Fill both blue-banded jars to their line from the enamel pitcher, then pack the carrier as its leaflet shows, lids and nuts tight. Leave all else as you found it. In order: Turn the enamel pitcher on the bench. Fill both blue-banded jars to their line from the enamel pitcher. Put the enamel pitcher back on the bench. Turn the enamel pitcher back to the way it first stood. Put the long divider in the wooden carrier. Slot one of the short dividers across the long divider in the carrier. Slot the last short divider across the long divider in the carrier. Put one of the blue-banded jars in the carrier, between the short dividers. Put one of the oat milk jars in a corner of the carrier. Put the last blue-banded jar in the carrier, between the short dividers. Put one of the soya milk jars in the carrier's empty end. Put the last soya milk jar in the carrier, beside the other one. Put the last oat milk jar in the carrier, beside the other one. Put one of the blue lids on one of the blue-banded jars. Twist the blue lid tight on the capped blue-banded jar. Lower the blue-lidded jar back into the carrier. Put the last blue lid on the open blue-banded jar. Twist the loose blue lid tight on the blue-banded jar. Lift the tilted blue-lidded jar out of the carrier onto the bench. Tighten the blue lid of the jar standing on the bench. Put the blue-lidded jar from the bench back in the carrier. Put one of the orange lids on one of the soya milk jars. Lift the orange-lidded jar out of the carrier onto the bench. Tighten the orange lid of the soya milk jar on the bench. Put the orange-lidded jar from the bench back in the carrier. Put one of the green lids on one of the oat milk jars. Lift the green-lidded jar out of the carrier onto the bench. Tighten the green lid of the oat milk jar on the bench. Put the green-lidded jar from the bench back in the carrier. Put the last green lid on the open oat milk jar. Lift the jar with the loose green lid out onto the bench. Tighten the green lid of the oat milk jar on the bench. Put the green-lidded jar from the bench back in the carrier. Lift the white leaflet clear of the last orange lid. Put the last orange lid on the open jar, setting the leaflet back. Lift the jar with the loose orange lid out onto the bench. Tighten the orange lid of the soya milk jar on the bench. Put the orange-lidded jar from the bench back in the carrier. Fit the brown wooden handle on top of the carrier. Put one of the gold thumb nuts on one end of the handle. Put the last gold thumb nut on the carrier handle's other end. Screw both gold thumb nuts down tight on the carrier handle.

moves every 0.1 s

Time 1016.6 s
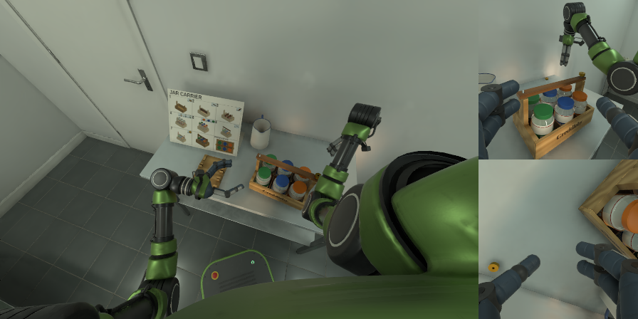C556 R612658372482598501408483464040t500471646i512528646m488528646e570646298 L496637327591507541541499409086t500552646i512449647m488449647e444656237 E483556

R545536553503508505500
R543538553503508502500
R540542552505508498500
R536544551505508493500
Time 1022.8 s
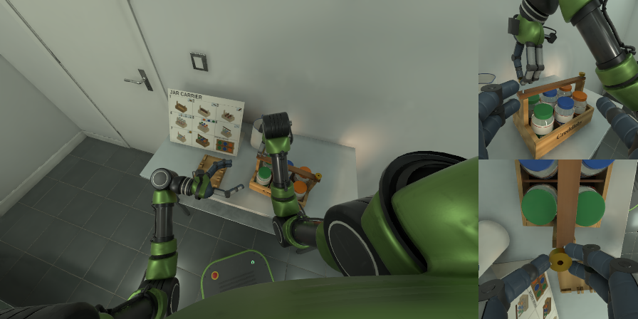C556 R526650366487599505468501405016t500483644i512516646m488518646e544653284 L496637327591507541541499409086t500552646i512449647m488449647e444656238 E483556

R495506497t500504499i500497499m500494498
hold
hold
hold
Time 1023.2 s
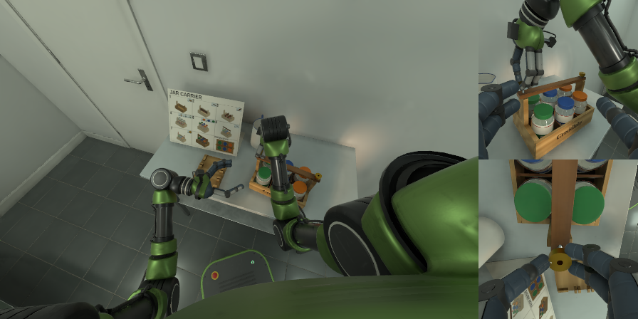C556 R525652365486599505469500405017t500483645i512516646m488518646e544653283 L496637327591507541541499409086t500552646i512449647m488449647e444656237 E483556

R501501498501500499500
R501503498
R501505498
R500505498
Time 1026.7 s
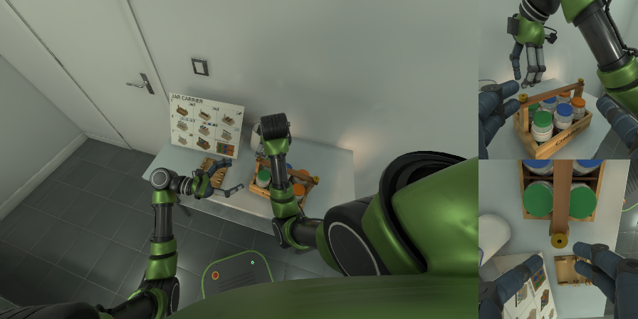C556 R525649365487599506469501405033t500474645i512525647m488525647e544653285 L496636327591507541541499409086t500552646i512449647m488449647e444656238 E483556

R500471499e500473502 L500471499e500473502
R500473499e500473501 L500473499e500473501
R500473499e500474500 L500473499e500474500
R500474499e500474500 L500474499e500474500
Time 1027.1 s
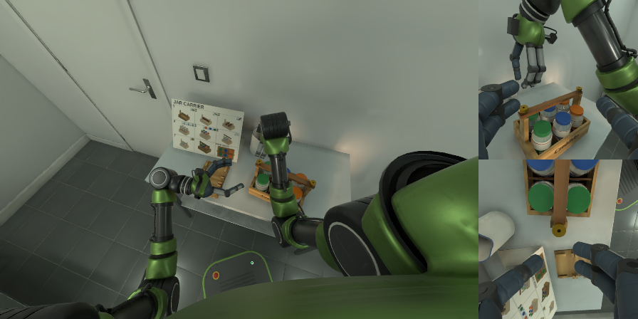C556 R525648365487599505469501405033t500474645i512525647m488525647e544653285 L496635327591507541541499409086t500552646i512449647m488449647e444656238 E483556

R500475499e500474499 L500475499e500474500
R500479499e501475496 L500479499e500474499
R500486499e501482496 L500486498e500481499
hold
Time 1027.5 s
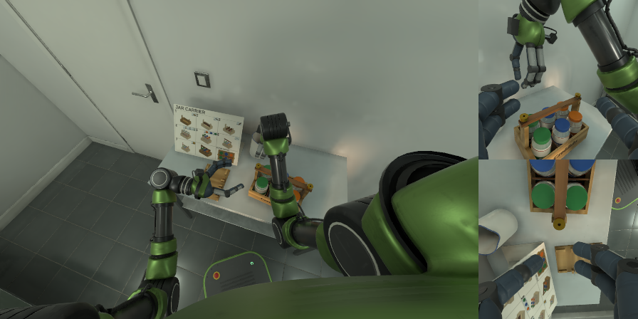C556 R525649365487599506469502405033t500474645i512525647m488525647e544653284 L496636327591507541541499409086t500552646i512449647m488449647e444656238 E483556

hold
hold
hold
hold
L501499499
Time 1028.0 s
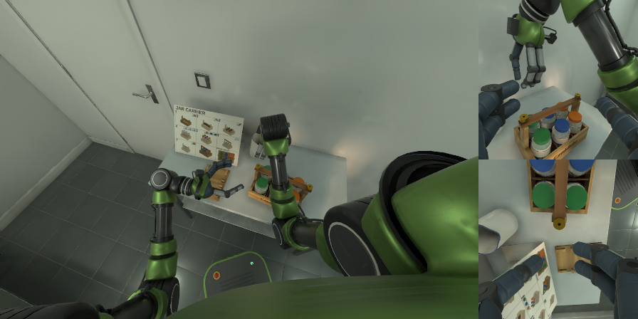C556 R525650365487599506469501405033t500474645i512525647m488525647e544653284 L496637327591507541541499409086t500552646i512449647m488449647e444656237 E483556

B498498496
B492495486
B484490471
L503499497 B476486457
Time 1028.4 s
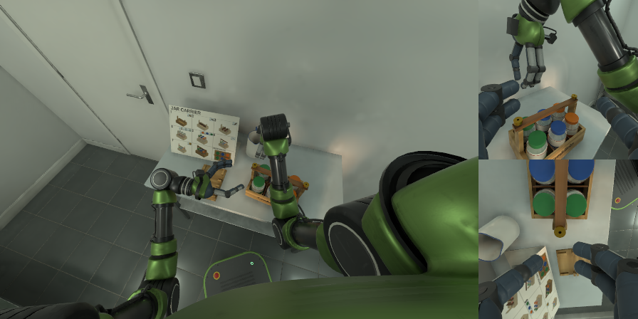C556 R526650364488599505469501405033t500474645i512525647m488525647e546653282 L497637327591507541541499409086t500552646i512449647m488449647e446656236 E483556

B469482445
B464479436
B459477428
B457476423
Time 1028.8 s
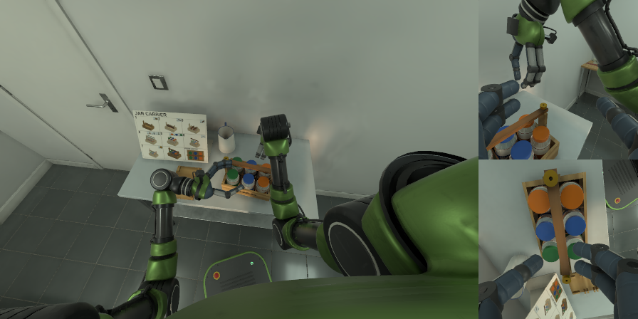C556 R525650364487599505469501405033t500474645i512525647m488525647e544653283 L496637327591507541541499409086t500552646i512449647m488449647e444656236 E483556

B455476420
B456476421
B457477424
B461478430
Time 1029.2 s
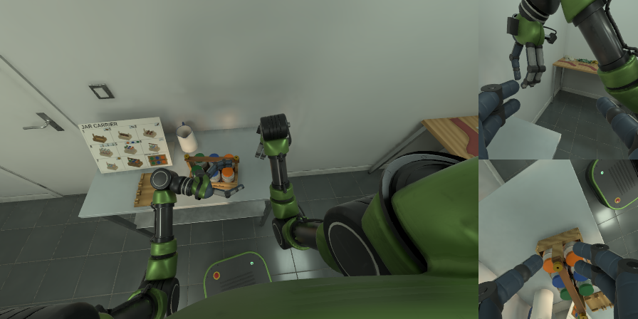C556 R525650365487599505469501405033t500474645i512525647m488525647e543653284 L496637327591507541541499409086t500552646i512449647m488449647e443656237 E483556

B466481438
R498499499 B472484449
B479488461
B486491475
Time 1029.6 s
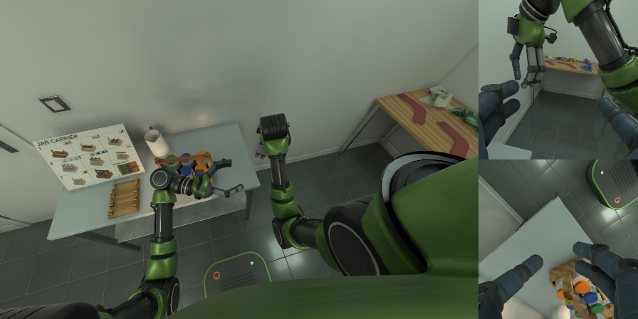C556 R524650365487599506469501405033t500474645i512525647m488525647e542653285 L495637328591508541541499409086t500552646i512449647m488449647e442656238 E483556

B494496489
hold
R498500500500500500500
hold
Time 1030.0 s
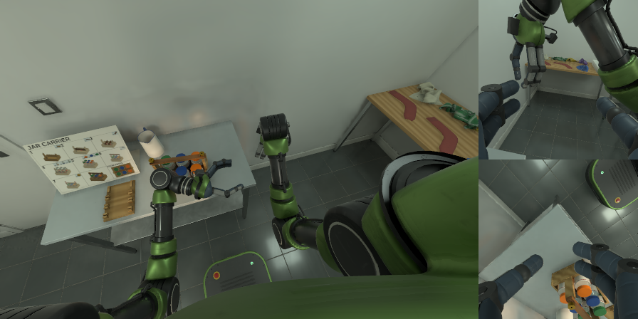C556 R525650365487599506469501405033t500474645i512525647m488525647e544653284 L495637328591507541541499409086t500552646i512449647m488449647e444656238 E483556

hold
hold
hold
hold
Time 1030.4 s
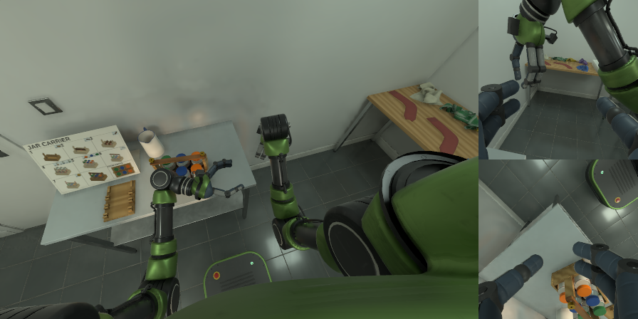C556 R525650365487599506469501405033t500474645i512525647m488525647e544653284 L496637327591507541541499409086t500552646i512449647m488449647e444656237 E483556

hold
hold
E509498
E533493
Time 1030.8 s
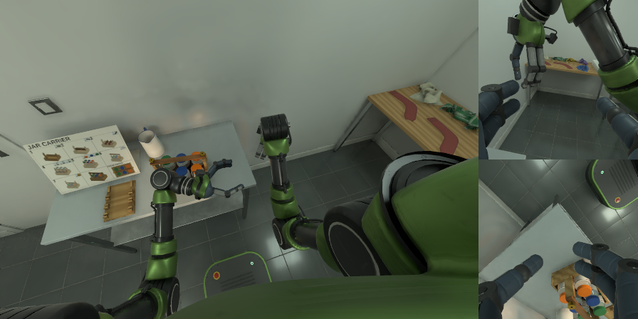C556 R526650365487599506469501405033t500474645i512525647m488525647e544653283 L496637327591507540541499409086t500552646i512449647m488449647e444656238 E484556

E566486
E594480
E606477
E595479
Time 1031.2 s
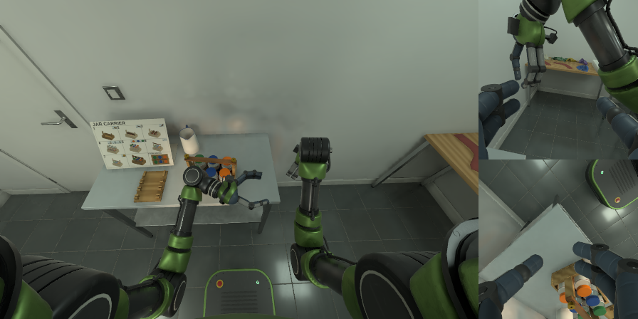C552 R565651350490599509441501419033t500474645i512525647m488525647e557654267 L525638323599507510510499401086t500552646i512449647m488449647e448657254 E502552

E565485
hold
hold
hold
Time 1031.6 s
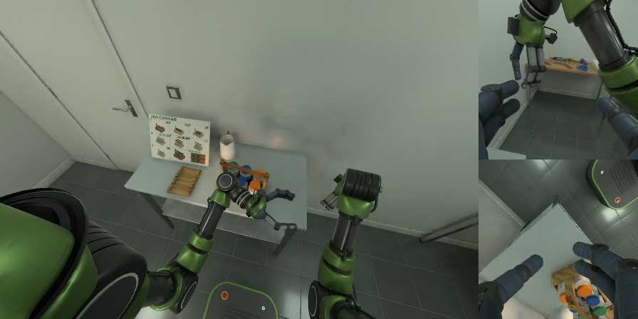C549 R589652332492599511425501434033t500474645i512525647m488525647e563655252 L545639315599507488488499401086t500552646i512449647m488449647e454658264 E515549

hold
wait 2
R492503507500497499500 L495504508496496506500t500497500i500503500m500503500
R483508516499494499500 L490509518492492513500t500489500i500512500m500511500
R469514531498490498500 L483515533486487521500t500488500i500512500m500511500
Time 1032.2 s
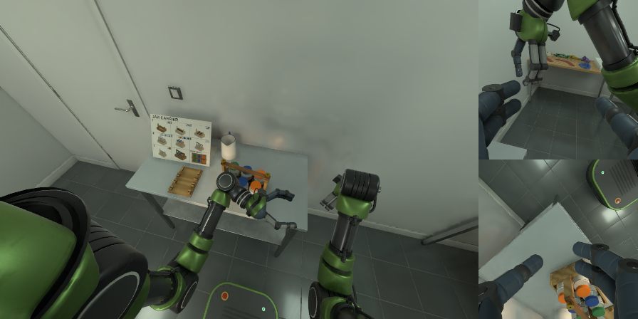C549 R587653334492599511426502433033t500474645i512525647m488525647e563655253 L544640317599513491491495401079t500549646i512452647m488453647e454658265 E515549

R459519542498487497500 L477519543482482526500t500488500i500512500m500511500
R451523550498484497500 L473522549479479529500t500488500i500512500m500512500
R448525554498483497500 L471523551477477529500t500488500i500512500m500512500
R446525555498482497500 L471522550475475528500t500489500i500511500m500512500
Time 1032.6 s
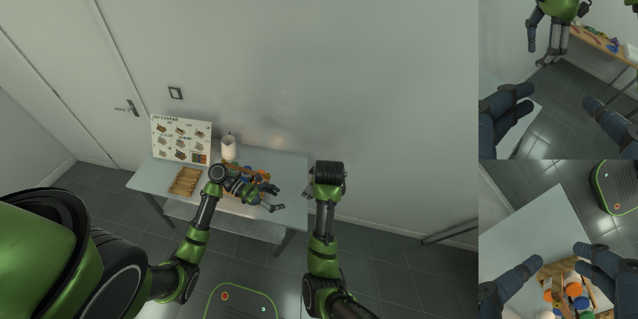C549 R573660349494600506439501421033t500474645i512525647m488525647e560653260 L536648333590543505519473405049t500533646i512468647m488467647e455657270 E515549

R446525554499482497500 L470521549475473526500t500491498i500507499m500507499
R446525554499483497500 L469521548475472525500t500497500i500503500m500503500
R447526554499483497500 L468520548475470523500t500491498i500506499m500507499
R448525553499483497500 L468519548475469521500t500482494i500514496m500515496
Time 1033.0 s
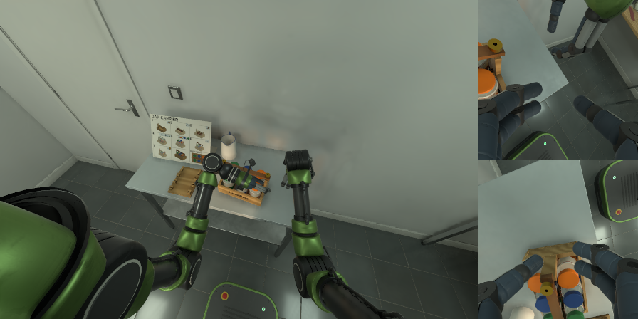C549 R554669368498600502456501410033t500474645i512525647m488525647e554648272 L525656351569571514556459429033t500525645i512475646m488474647e456656277 E515549

R451525549499484497500 L468519548476467520500t500501500i500501500m500501500
R460520540499487498500 L468518548477466518500i500496501m500496501
R470515528500491499500 L467518548478465517500
R483508515500494500500 L466517547479464515500
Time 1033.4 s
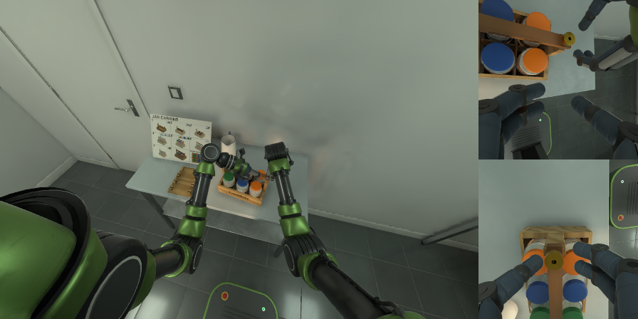C549 R540677383501600499471500404033t500474645i512525647m488525647e549641282 L513664368546588513586459470031t500524645i512476646m488477646e457653286 E515549

L466517547481462515500t500502501
L466516546483461514500
R501499499 L465516547485460514500
L463516547486459513500
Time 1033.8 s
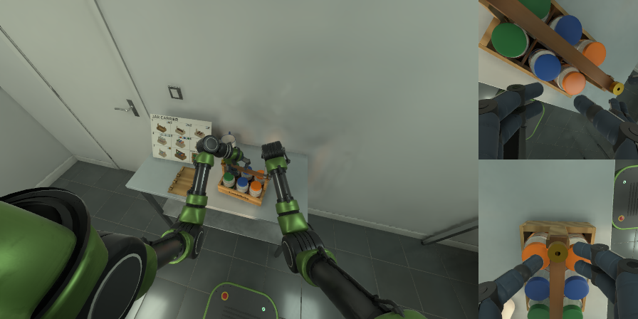C549 R538678384500600500474500403033t500474645i512525647m488525647e548640284 L500670384526596508594473519034t500526646i512475646m488476647e457650295 E515549

L462516548488459513500
L461515547490458513500
L462514545492460513500
L467511538495465511500
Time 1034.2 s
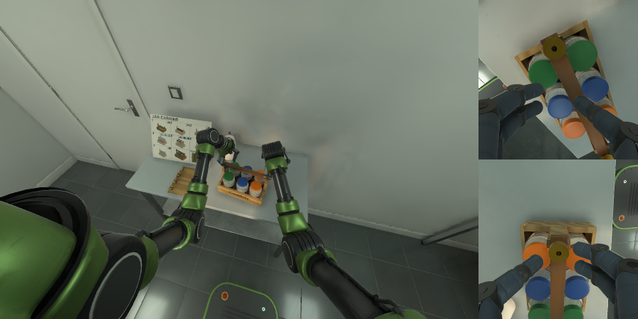C549 R538678384500600500474500403033t500474645i512525647m488525647e548640284 L487676400508600502576492565034t500526646i512475646m488476647e457645305 E515549

L475508529497473509500
L485504516499484506500
hold
L499500500
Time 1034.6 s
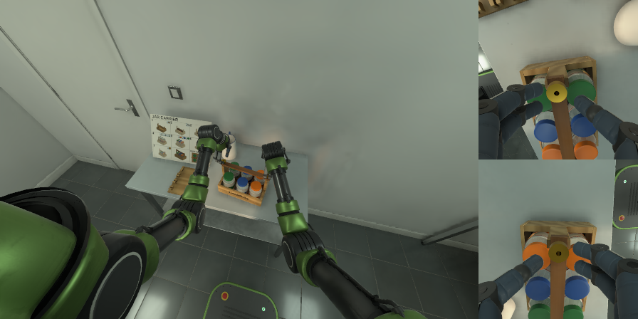C549 R538678384500600500474500403033t500474645i512525647m488525647e548640283 L479678408501600500558500581034t500526646i512475646m488476647e458641310 E515549

hold
hold
hold
hold
R501499499 L502499499
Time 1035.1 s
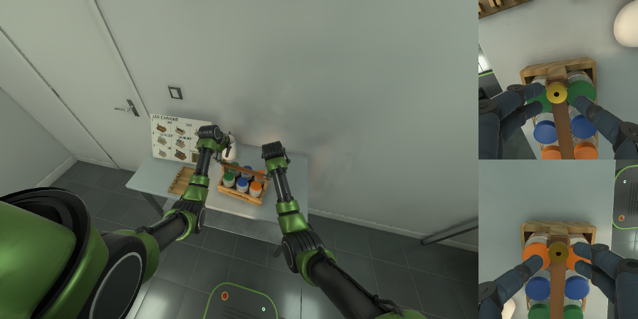C549 R538678384500600500474500403033t500474645i512525647m488525647e548640284 L479678408500600500558500581034t500526646i512475646m488476647e458641310 E515549

R502499499 L502499498
L502499498
hold
hold
hold
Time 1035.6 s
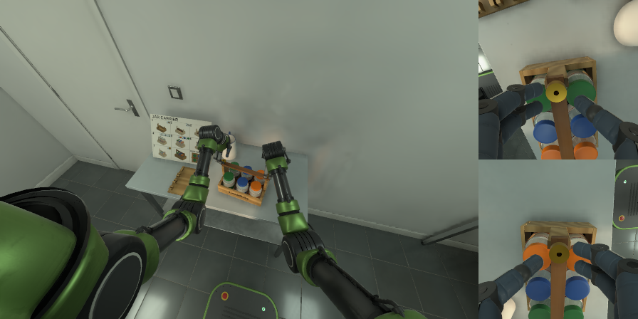C549 R538678385500600500474500403033t500474645i512525647m488525647e548640284 L480678408500600500558500581034t500526646i512475646m488476647e458641310 E515549

R500505498i500499500m500499500 L500504499t500498500m500501500
R500511498t500504499i500496499m500497499 L500509499t500495499i500503500m500503500
R500515498501501500500t500500501i500499500m500499500 L499513498t500499500i500500501m500501500
R500514499t500503499i500497499m500497499 L499513498t500496499i500503500m500503499
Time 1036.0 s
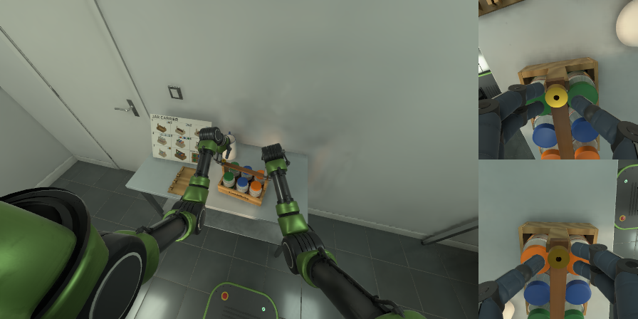C549 R538682384500600500473500404030t500476645i512523646m488524646e548640283 L480682408500600500558500581030t500524645i512476647m488477646e458642309 E515549

R500509499t500501501i500497501m500498501 Lt500497500i500503500m500503500
Rt500504500i500496500m500496500 L500504499t500496500i500505500m500504500
Ri500496501m500496501 Lt500496501i500505500m500504501
Rt500504500i500495500m500495500 Lt500496500i500505500m500504500
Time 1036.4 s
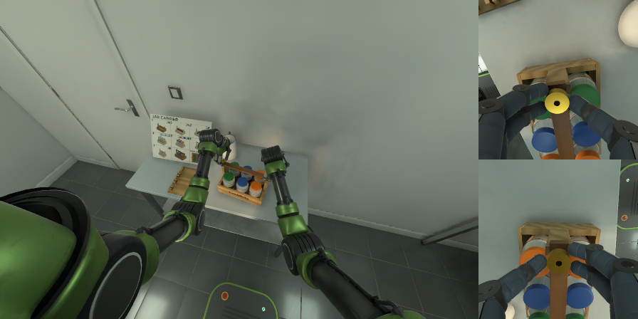C549 R538683384500600501473501404023t500479645i512519647m488520647e548641282 L479684408500600500558500581021t500519646i512481647m488481647e458642309 E515549

Rt500504500m500495500 Lt500499500i500501500m500501500
Rt500502499i500498499m500498499 Lt500496498i500503499m500503499
Rt500505498i500496498m500496498 Lt500493497i500505498m500505498
Rt500508497i500493498m500494498 L501499498500499500500t500492497i500506498m500506498
